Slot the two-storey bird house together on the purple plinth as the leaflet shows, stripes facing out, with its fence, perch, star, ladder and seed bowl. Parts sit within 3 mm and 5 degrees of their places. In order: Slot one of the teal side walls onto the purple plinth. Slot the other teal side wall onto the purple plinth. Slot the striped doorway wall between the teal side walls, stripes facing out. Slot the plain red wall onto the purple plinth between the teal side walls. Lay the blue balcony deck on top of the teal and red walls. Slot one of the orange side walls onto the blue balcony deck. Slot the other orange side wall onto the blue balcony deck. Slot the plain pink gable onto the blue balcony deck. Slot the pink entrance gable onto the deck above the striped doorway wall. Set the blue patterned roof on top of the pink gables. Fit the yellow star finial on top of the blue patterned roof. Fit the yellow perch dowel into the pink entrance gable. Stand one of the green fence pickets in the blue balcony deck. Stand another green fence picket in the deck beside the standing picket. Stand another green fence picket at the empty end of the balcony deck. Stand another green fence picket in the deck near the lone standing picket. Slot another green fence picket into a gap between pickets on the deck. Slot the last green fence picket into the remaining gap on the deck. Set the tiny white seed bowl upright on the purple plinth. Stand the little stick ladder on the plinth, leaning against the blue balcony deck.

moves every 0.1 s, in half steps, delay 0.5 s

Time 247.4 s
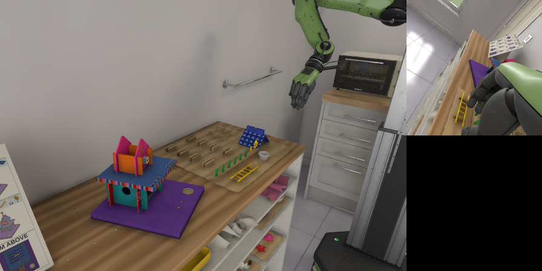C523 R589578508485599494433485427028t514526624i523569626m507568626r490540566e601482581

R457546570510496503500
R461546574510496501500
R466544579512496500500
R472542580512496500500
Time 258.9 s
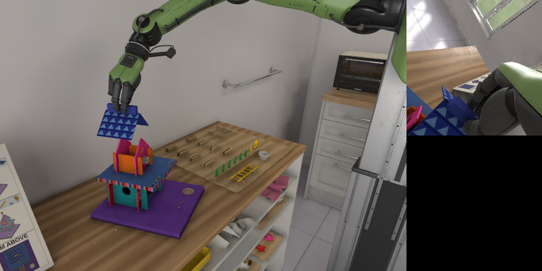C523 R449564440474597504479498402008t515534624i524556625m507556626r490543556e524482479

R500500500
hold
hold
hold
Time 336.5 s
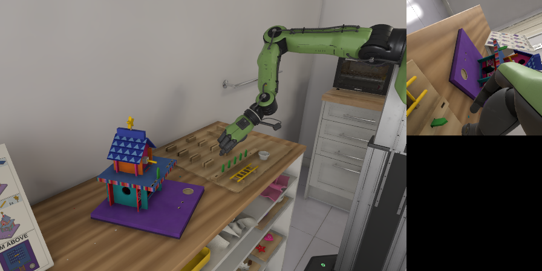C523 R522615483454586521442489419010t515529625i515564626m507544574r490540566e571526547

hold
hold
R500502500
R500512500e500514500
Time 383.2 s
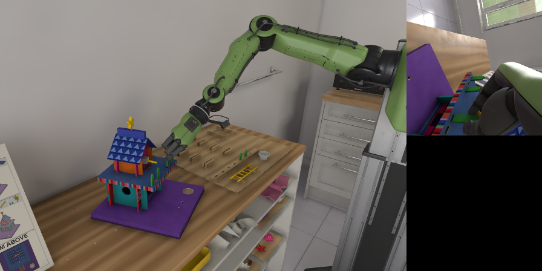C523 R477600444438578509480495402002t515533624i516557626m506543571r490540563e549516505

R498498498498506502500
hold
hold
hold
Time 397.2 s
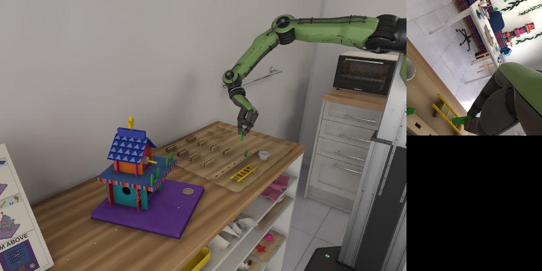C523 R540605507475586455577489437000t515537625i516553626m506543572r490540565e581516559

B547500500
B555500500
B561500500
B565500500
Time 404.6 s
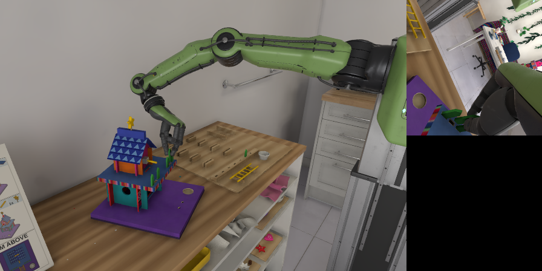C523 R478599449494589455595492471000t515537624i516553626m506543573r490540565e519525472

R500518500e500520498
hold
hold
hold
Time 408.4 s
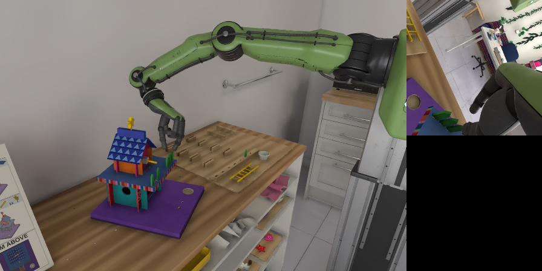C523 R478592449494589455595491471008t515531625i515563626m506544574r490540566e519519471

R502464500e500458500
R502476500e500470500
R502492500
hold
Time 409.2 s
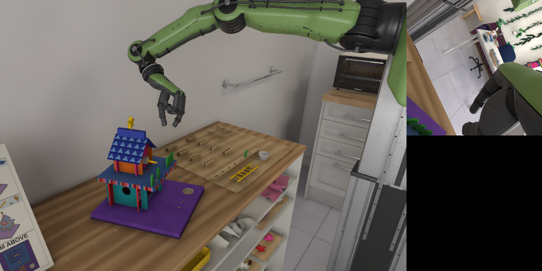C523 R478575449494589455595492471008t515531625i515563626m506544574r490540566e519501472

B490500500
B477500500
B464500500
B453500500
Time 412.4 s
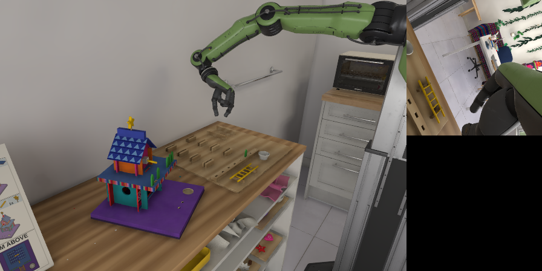C523 R520588505487584447592491462010t515529625i516564626m506544574r490540566e560507531

R560558508491518505500
R541536503495510505500
R520518499498504502500
R506506497500502500500
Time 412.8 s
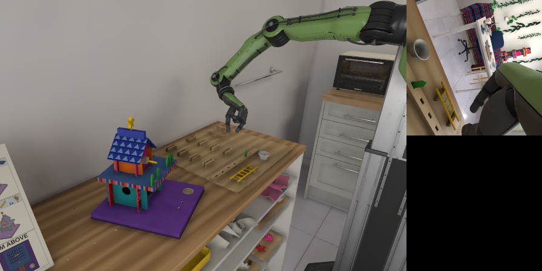C523 R533606513474576440586490449010t515529625i515565626m506544574r490540566e571518546

hold
hold
hold
R500508500e500510500
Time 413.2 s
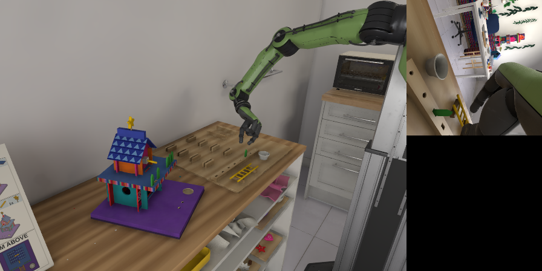C523 R546619516463569438579489440010t515529625i516565626m506544574r490540566e583527554

R500526500e500526500
R500540500e500540500
R500542500e500542500
R500532500e500532500
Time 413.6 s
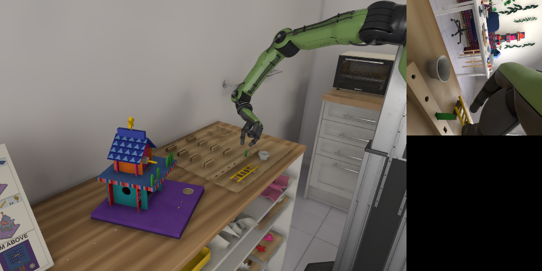C523 R546619515462569438578488439010t515529625i516565626m506544574r490540566e583528555

R500514500e500516500
R500502500
hold
hold
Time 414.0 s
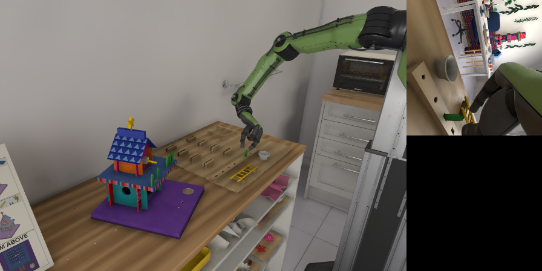C523 R547624515462569439578489439010t515529625i516565626m506544574r490540566e583533555

hold
Rt500505500i500495500
Rt500506500i500494500
Rt500506500i501493500
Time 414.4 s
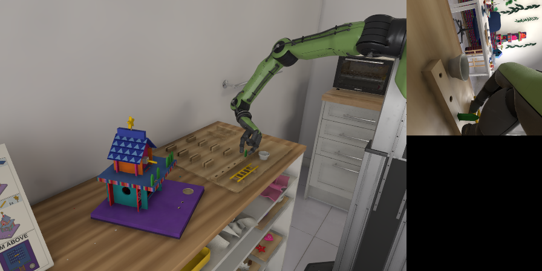C523 R546629515462569438578488439010t515529625i516565626m506544574r490540566e583537555

Rt500506500i501494500
Rt500504499i501495499m500500499
Rt500503500i500498500m500500501
Rm500500501
hold
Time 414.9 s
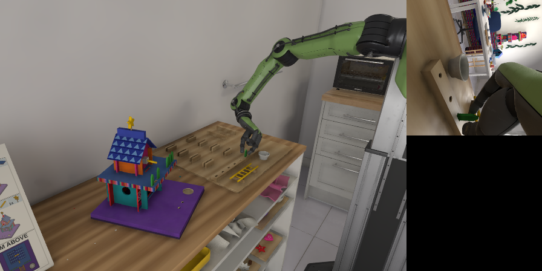C523 R546628515462569439578489439005t515532625i515561626m506544574r490540566e583537555

Ri500500499
hold
hold
Rt500500499
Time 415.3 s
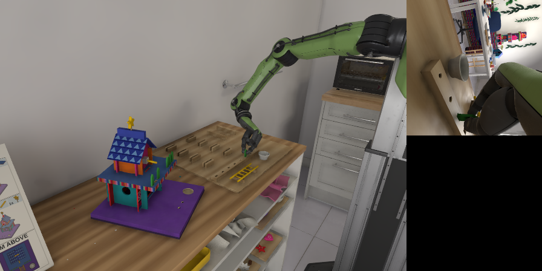C523 R547628515462569439578489439000t515538624i516555626m506544574r490540566e583537555

Ri500499500
R500492500e500492500
R500476500i499500500e500476500
R502458498t500503499i500498499m500500498r500500499e498462500
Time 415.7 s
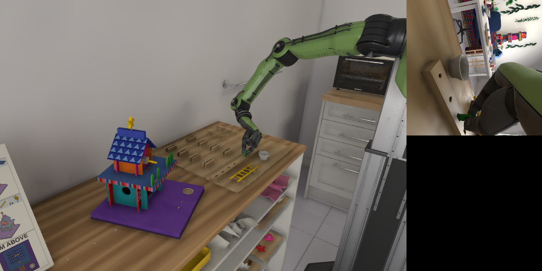C523 R547628515462569439578489439000t515538625i516556625m506544575r490540566e583537555

R502448498m500500497r500500498e498454498
R502444500m500500497e496452499
R502446500t500502500m500500498r500501498e498454498
R502454500m500500498e500456500
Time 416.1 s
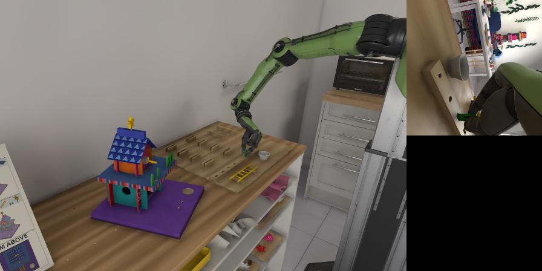C523 R546628515462569439578489439000t515538624i516556625m506544575r490540566e583536555

R502468500e504462501
hold
R502498500
hold
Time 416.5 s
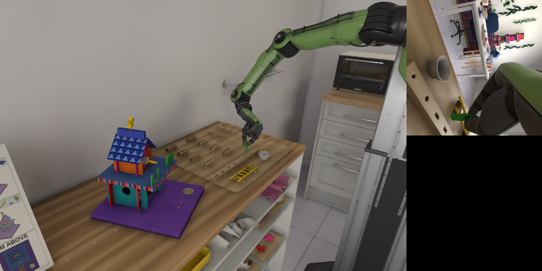C523 R546618515463569438579488440000t515539624i516555625m506544572r490540564e583527554

hold
hold
hold
R502492498e500492500
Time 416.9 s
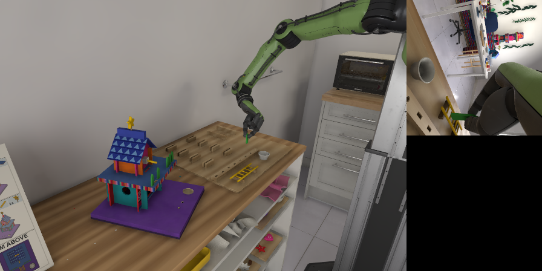C523 R547611515462569439578489439000t515539624i516555625m506544570r490541563e583519555

R500484498e500484500
R500486500e500486500
hold
hold
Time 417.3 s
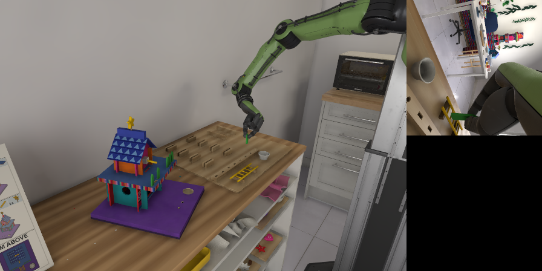C523 R546611516462569438578488439000t515539624i516555625m506544570r490541563e583520555

hold
R494512485506506499500
R489524465512514496500
R485532450518520496500
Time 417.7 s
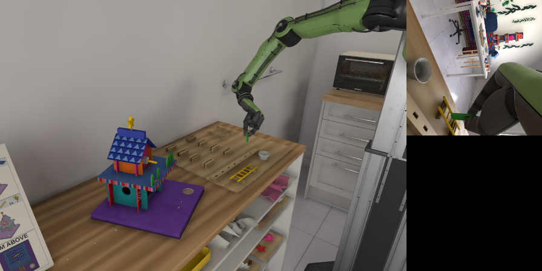C523 R546609515462569439578489439000t515539624i516555625m506544570r490541563e583517555

R482534444522526495500
R482530444522530495500
R487524445520530495500
R489518447518530498500
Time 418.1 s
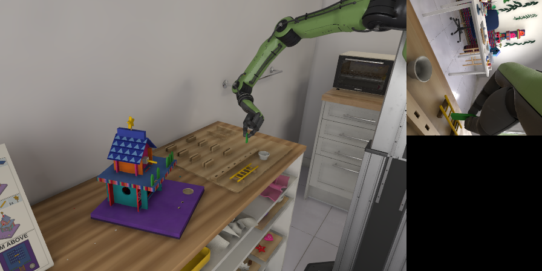C523 R546611513461571442576490436000t515539624i516555625m506544570r490541563e583517555

R491514449516532498500
R492506453516532498500
R494500456514532498500
R498494458512532498500
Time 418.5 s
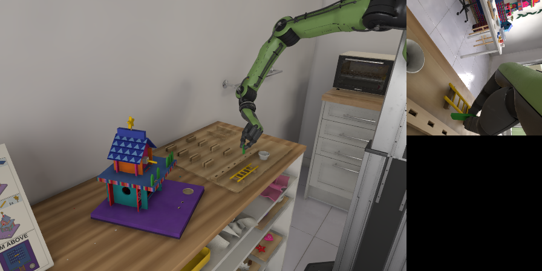C523 R542618502454580462562498421000t515539624i516555625m506544570r490541563e582517553

R501490462512534500500
R503484465512534500500
R506478469510534503500
R508472473508534503500
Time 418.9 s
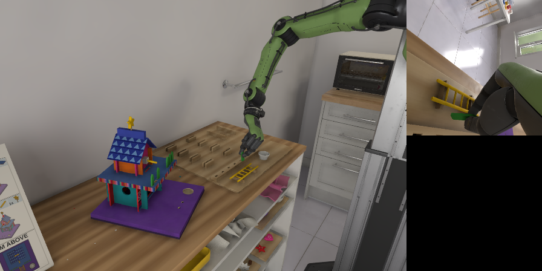C523 R540620493448584483542508409000t515539624i516555625m506544570r490541563e580517552

R511468478506536503500
R512462482505536505500
R514458486505534507500
R519456489505534507500e493498495
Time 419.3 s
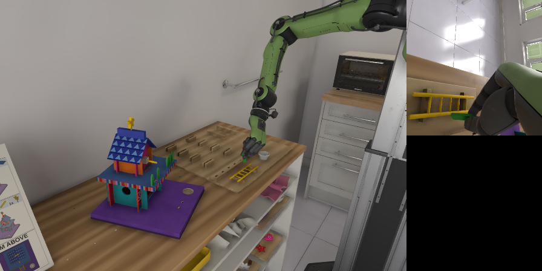C523 R541618485447585504518516403000t515539624i516555625m506544570r490541563e579517551

R519452493503534508500e489496491
R520448497501536508500e491496493
R523444503501536510500e493498495
R525442507501534510500e493498495
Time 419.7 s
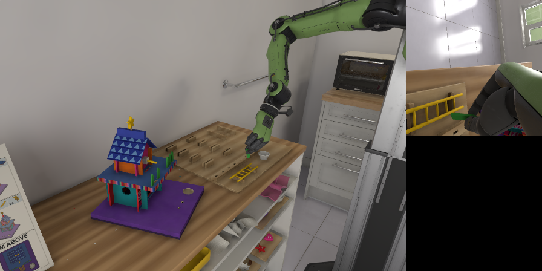C523 R543610482448582522491520402000t515539624i516555625m506544570r490541563e578517550

R524442511499532510500e493498493
R518454512499526510500e498502498
R513468508501516506500e500506498
R507484505501508504500e502504502
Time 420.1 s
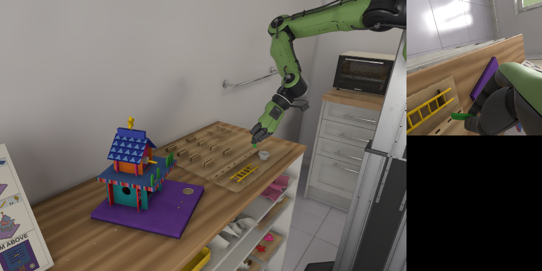C523 R547599481451579537465521409000t515539624i516555625m506544570r490541563e576516549

Re502504502
hold
hold
B501500500
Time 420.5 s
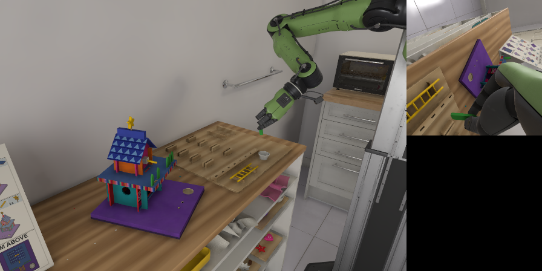C523 R552588483455576546445517418000t515539624i516555625m506544570r490541563e574515547

B506500500
B513500500
B520500500
B527500500
B533500499
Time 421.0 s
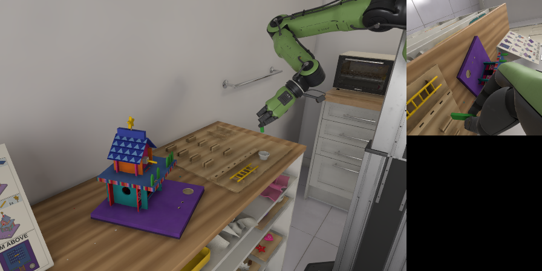C523 R553587484455576548443517420000t515539624i516555625m506544570r490541563e575516547

B539500499
B545500499
B550500500
B555500500
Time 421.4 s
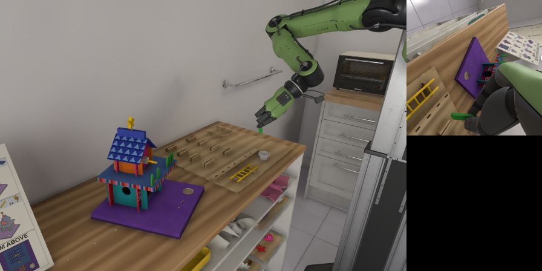C523 R550587480455576547443517420000t515539624i516555625m506544570r490541563e572516543

B559500499
B563500499
B566500499
B569500499
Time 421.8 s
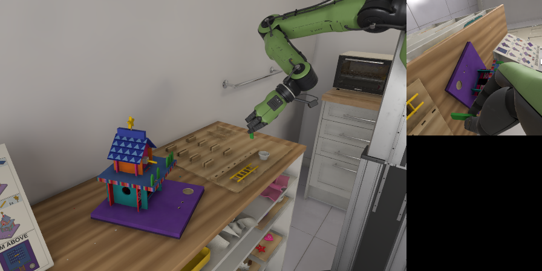C523 R540587467455576548443517420000t515539624i516555625m506544570r490541563e562516530

B571500499
B572500499
B573500499
R500500500500500500500 B573500499
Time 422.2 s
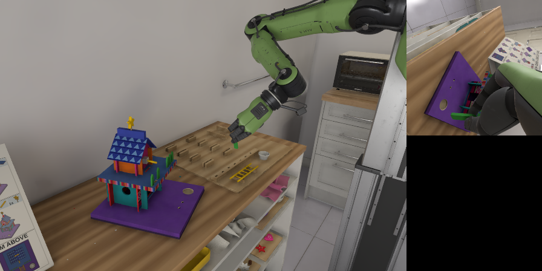C523 R525587447455576548443517420000t515539624i516555625m506544570r490541563e547516510

B573500499
B572500499
B569500499
B566500499
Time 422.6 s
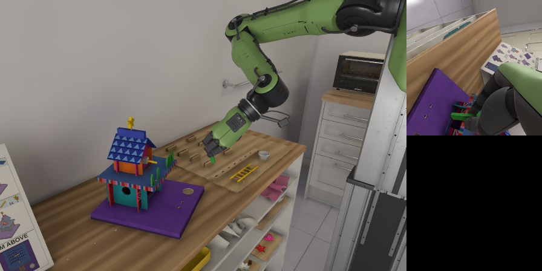C523 R506587423455576548443517420000t515539624i516555625m506544570r490541563e529516486

B564500499
B561500500
B556500500
B551500500
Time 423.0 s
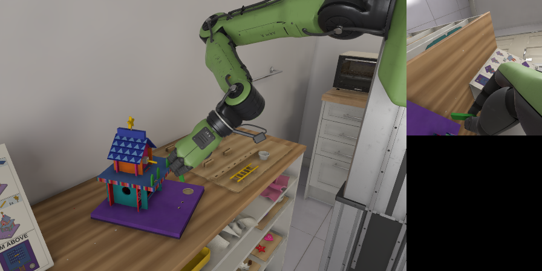C523 R487587398456576548442517420000t515539624i516555625m506544570r490541563e510515461

B545500499
B540500499
B534500499
B528500500
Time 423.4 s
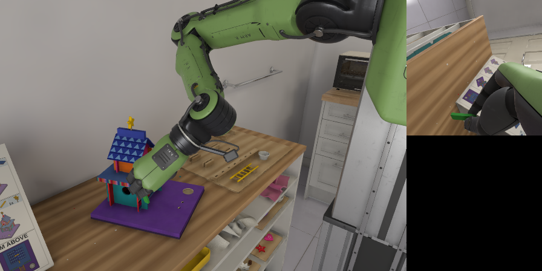C523 R470587376456576548442517420000t515539624i516555625m506544570r490541563e493515439

B521500500
B515500500
B508500500
B502500495
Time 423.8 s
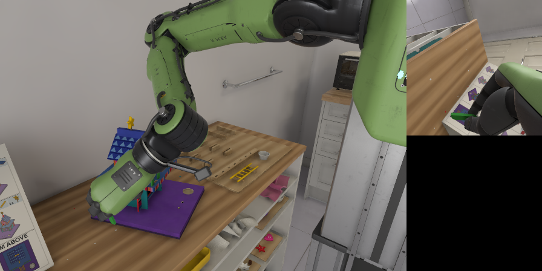C523 R458587360456576548442517420000t515539624i516555625m506544570r490541563e481515424

B500500482
R503498504 B500500464
B500500448
R500500502 B500500440
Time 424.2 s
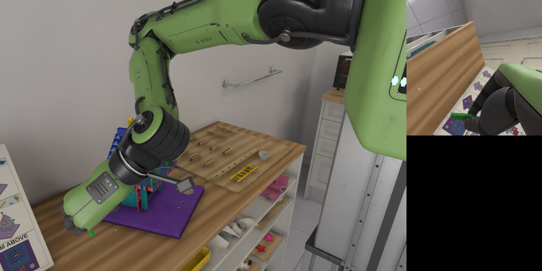C523 R452587352456576548442517420000t515539624i516555625m506544570r490541563e475515416

B500500439
B500500447
B500500460
B500500478
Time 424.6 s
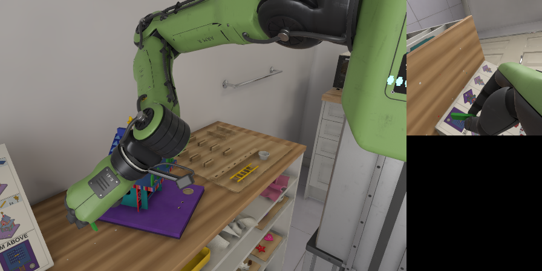C523 R452587359458576551438517424000t515539624i516555625m506544570r490541563e478515420

R499500496
R497500494
hold
hold
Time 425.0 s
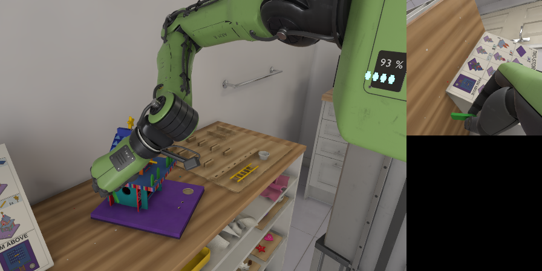C523 R457587381468576557426517435000t515539624i516555625m506544570r490541563e491513436

hold
R508502513500510500500
R516506526500520500500
R523508537502528500500
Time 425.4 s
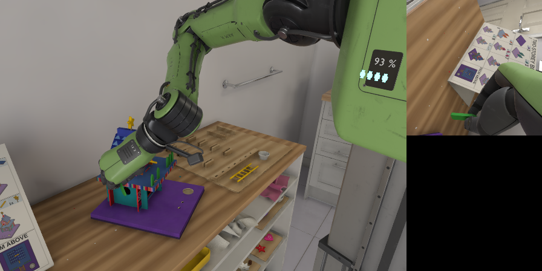C523 R458587385470576558423517438000t515539624i516555625m506544570r490541563e496515440

R528508547502534502500
R533506552503538504500
R531506550503538506500
R531506548505538505500
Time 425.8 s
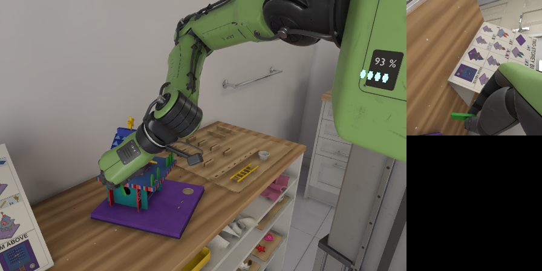C523 R459587386471576559421517440000t515539624i516555625m506544570r490541563e496515440

R529504551505538507500
R527502551505536509500
R525502549508536511500
R523502549508536511500
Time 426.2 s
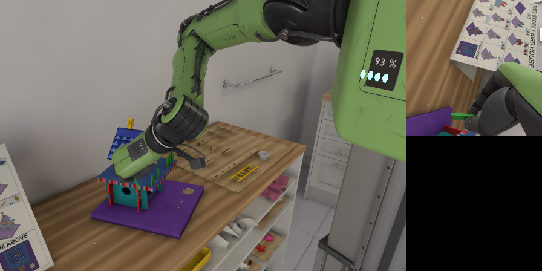C523 R465589396485575565409516461000t515539624i516555625m506544570r490541563e499516441

R517504548506534513500
R506510548506534515500
R494516545506532515500
R480520533502522512500
